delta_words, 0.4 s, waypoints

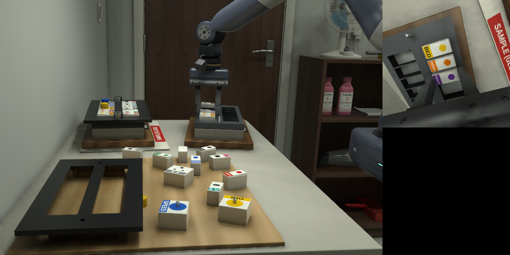R 54 219 1148, 0 100 -1, -100 0 5, 44. Base. Camera 308, 1 23 97, 100 -2 0

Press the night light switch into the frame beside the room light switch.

R right 1 down 20 tipaway 0 close 10 B500500500
